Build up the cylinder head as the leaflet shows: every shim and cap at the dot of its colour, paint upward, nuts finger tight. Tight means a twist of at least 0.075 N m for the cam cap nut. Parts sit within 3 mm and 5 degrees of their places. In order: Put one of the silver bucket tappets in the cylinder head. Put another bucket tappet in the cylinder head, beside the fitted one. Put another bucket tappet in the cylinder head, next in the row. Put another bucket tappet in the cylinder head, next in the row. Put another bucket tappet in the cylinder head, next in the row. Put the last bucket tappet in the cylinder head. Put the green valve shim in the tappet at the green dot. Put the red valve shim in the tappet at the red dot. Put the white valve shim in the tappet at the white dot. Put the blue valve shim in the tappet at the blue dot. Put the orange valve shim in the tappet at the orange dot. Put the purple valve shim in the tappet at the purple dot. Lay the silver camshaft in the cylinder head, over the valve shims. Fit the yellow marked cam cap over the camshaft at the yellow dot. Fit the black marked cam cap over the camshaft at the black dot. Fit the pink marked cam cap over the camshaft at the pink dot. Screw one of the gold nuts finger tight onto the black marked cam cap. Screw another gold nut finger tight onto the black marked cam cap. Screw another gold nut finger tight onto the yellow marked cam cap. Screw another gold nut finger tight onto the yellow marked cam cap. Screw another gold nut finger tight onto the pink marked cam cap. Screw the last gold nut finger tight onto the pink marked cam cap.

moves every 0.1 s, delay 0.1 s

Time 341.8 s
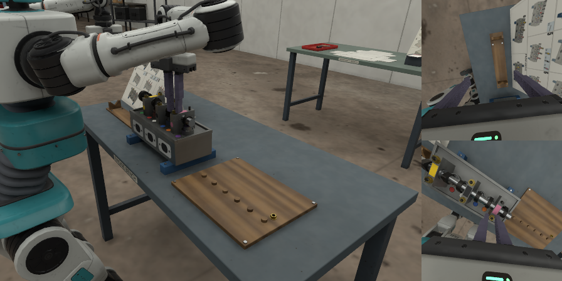C526 R474585477500600500595500470019e505517408 L399577570500600500581500559128e326524560

R500500500500489500500
hold
hold
hold
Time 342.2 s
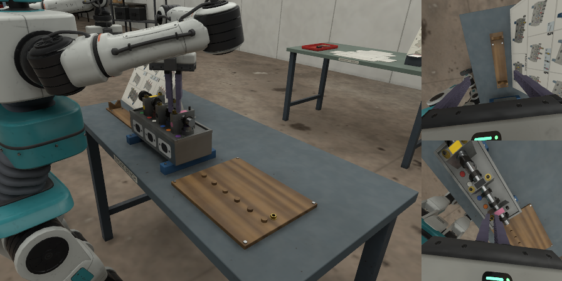C526 R474585477500600500599500489012e505518408 L399577570500600500581500559128e326524560

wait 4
R500501500
hold
hold
R500501500500524500500
R500501500500548500500e498494500
R500501500500556500500
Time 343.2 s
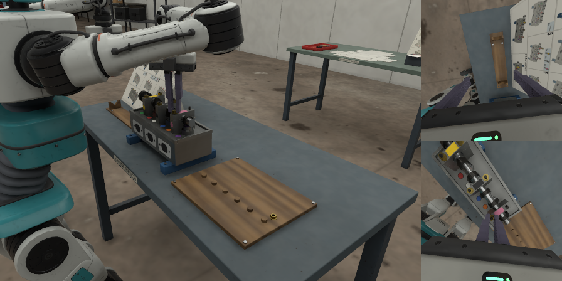C526 R474585477500600500593500464012e504516408 L399577570500600500581500559128e326524560

R500501500500557500500
R500501500500557500500e498492500
R500501500500557500500
R500501500500558500500
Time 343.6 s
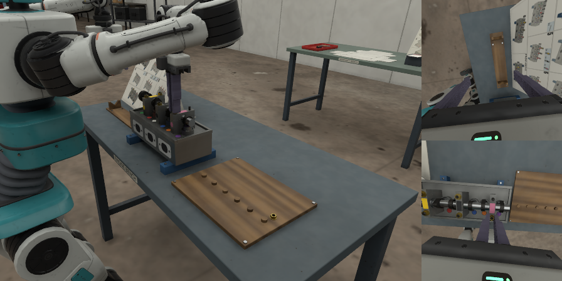C526 R474585477500600500534500406012e504513408 L399577570500600500581500559128e326524560

R500501500500558500500e498492499
R500501500500557500500
R500501500500557500500
R500501500500557500500e497491500
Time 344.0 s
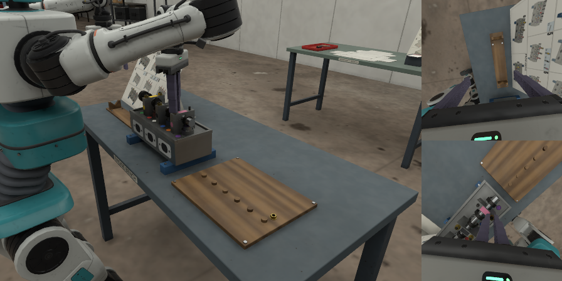C526 R474586477500600500459500409012e503511408 L399577570500600500581500559128e326524560

R500501500500557500500
R500501500500557500500
R500501500500558500500e496491501
R500501500500558500500
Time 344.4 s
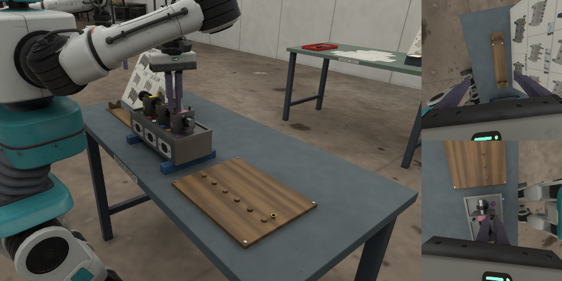C526 R474586477500600500401500483012e501506408 L399577570500600500581500559128e326524560

R500501500500557500500
R500501500500557500500e495489501
R500501500500557500500
R500501500500557500500
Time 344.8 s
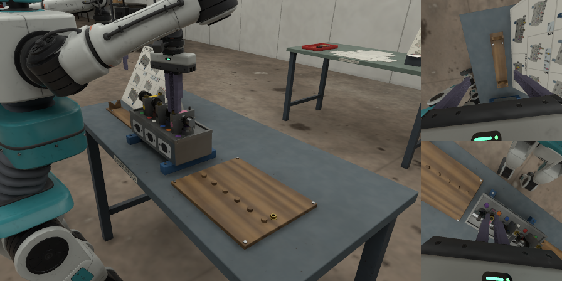C526 R474586477500600500417500556012e500503408 L399577570500600500581500559128e326524560

R500501500500557500500e494489501
R500501500500557500500
R500501500499557500500
R500501500499557500500e492486504
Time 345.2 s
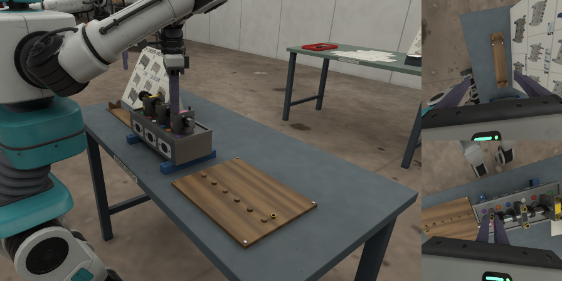C526 R474586477499600500501500600012e497497408 L399577570500600500581500559128e326524560

R500501500500554500510
R500501500500533499507
R500501500499511500500
hold
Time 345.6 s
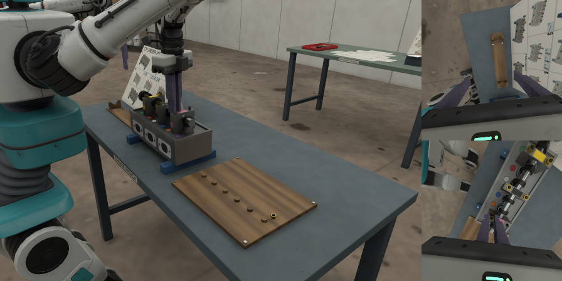C526 R474586477500600501558500581012e495493409 L399577570500600500581500559128e326524560

R500501500500500500500
hold
R500499500500496500500
R500499501500476500500
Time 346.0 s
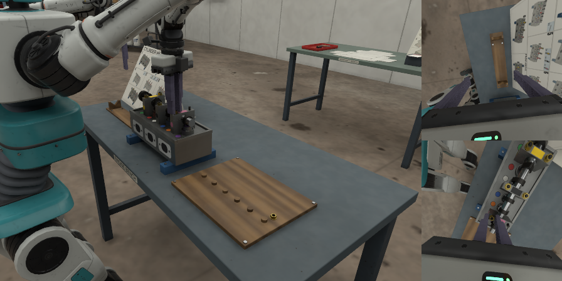C526 R474586477500600500559500581019e495494409 L399577570500600500581500559128e326524560

R500500501500456500500
R500501500500447500500
R501500500501445500500e506511497
R500500500500445500500
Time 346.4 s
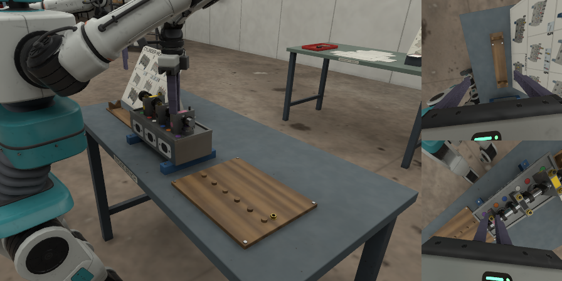C526 R474586477500600500497500600019e498499408 L399577570500600500581500559128e326524560

R500500500500445500500
R500500500500445500500
R500500499500445500500e504508499
R500500500500445500500
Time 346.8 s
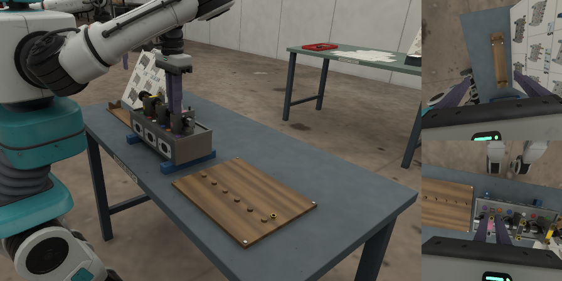C526 R474586477500600500424500565019e500503408 L399577570500600500581500559128e326524560

R500500500500445500500
R500501500500446501500
R500500500500446501500e502507501
R500500500500445500500
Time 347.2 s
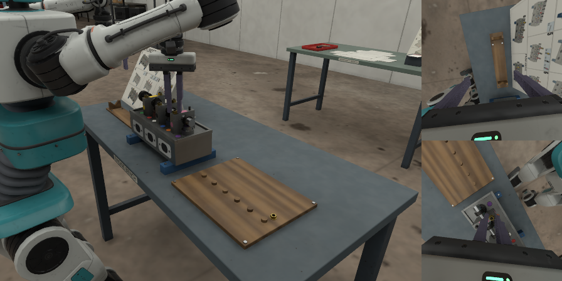C526 R474586477500600500400500498019e502507408 L399577570500600500581500559128e326524560

R500500500500445500500
R500500500500445500500
R500500500500445500500e502506500
R500500500500445500500
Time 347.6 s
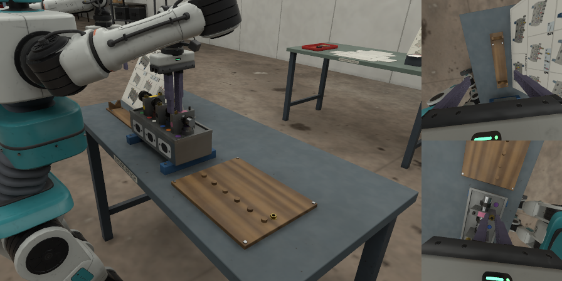C526 R474586477500600500435500424019e503511408 L399577570500600500581500559128e326524560

R500500500500445500500
R500501500500445500500e502506500
R500501500500449500489
R500500500500468500500
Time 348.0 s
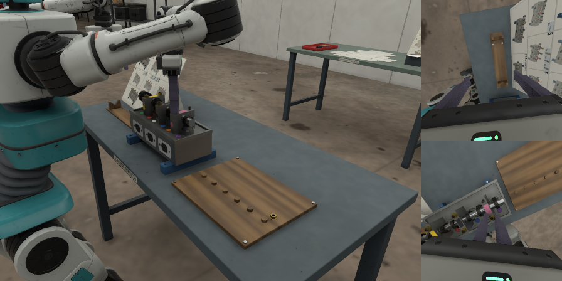C526 R474586477500600500523500403019e504514408 L399577570500600500581500559128e326524560

hold
hold
hold
hold
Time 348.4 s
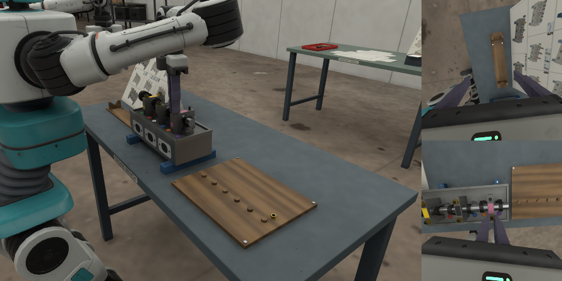C526 R474586477500600500540500408013e504515408 L399577570500600500581500559128e326524560

hold
R500500500500500500495
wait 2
R500500500500524500500
R500500500500549500500e497491501
R500500500500557500500
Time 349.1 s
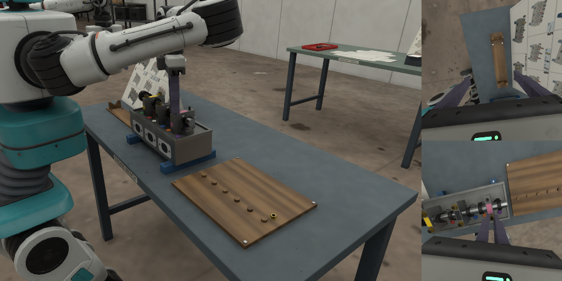C526 R474586477500600500505500400012e504513408 L399577570500600500581500559128e326524560

R500500500500557500500
R500500500500558500500
R500500500500558500500e497491500
R500500500500558500500
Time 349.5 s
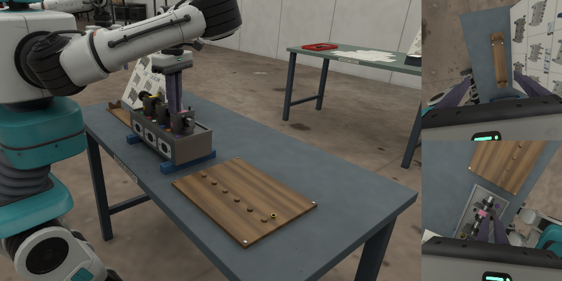C526 R474586477500600500426500432012e503510408 L399577570500600500581500559128e326524560

R500500500500558500500
R500500501500557500500e496490501
R500500501500557500500
R500500501500558500500
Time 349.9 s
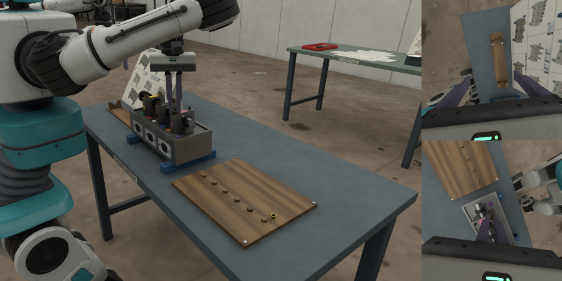C526 R474586477499600500401499513012e501506408 L399577570500600500581500559128e326524560

R500500500500558499500e495489501
R500500500500558499500
R500500500500558500500
R500500500500557500500e494488501
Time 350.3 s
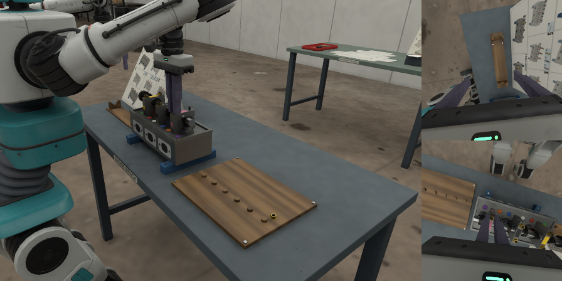C526 R474586477499600500448500585012e499502408 L399577570500600500581500559128e326524560

R500500500500557500500
R500500500500558499500
R500500500499558499500e492486503
R500500500499558500500
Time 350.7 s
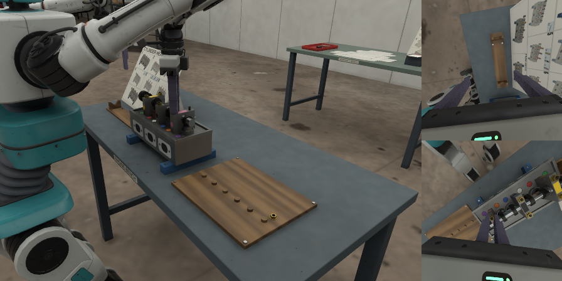C526 R474586477500600500532500595012e496496408 L399577570500600500581500559128e326524560

R500500500500554500500
R500500500500534500500
hold
hold
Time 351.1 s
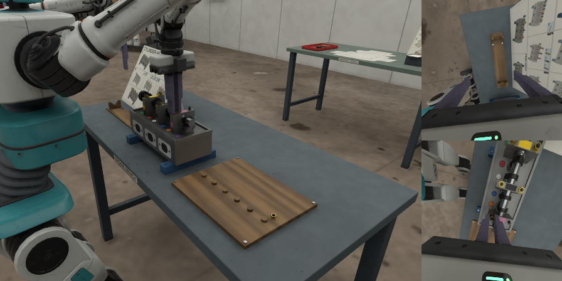C526 R474586477500600500574500567014e494493409 L399577570500600500581500559128e326524560

hold
R500500500500501500510
R500500500500501500509
hold
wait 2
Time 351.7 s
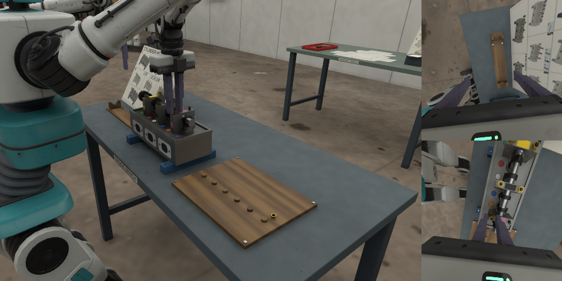C526 R474586477500600500575500567023e494493409 L399577570500600500581500559128e326524560

hold
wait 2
R501492499
R502484497500498500500
R509484490500493500500
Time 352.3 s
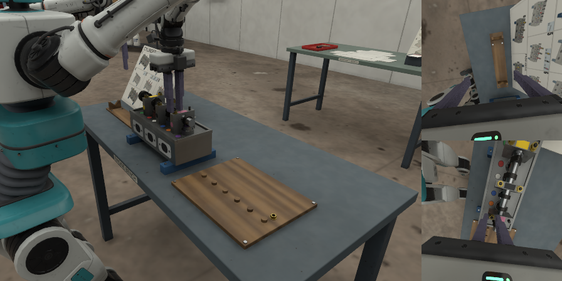C526 R475583476500600500574500567023e494492407 L399577570500600500581500559128e326524560

R518489480500488500500e503503473
R526501471500483500500e508513464
R530511466500478500500e515530458
R532517464499477500500e516540458
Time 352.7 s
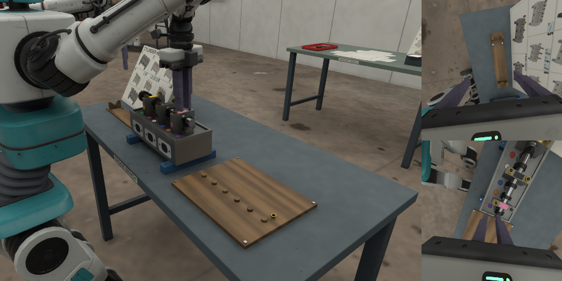C526 R485582465500600501555499584023e498499392 L399577570500600500581500559128e326524560

R533518464499477500500e510540459
R532518464500477500500e502533460
R531518464500477499500e498532463
R532518464499478499500e495530464
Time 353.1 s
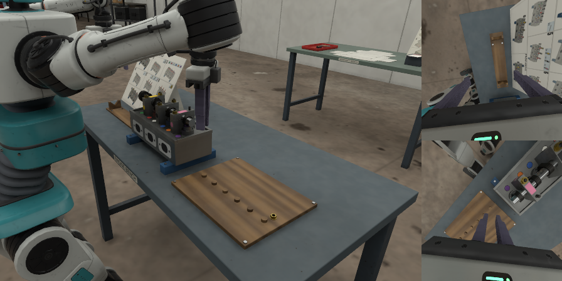C526 R499590449499600501523499597023e500515374 L399577570500600500581500559128e326524560

R533518464499478499500
R532518464500477499500
R532518465500477499500
R532518465499477500500
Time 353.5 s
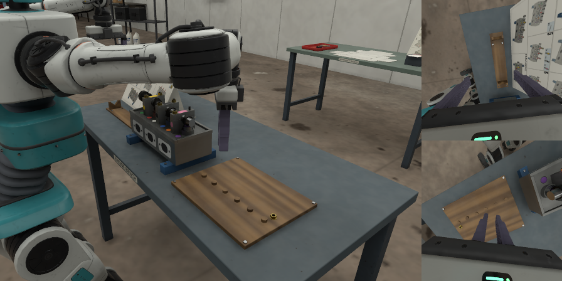C526 R514598433500600501489499599023e495527360 L399577570500600500581500559128e326524560

R532518464499477500500
R532518464500477499500
R532518464500477499500
R532518465500477499500
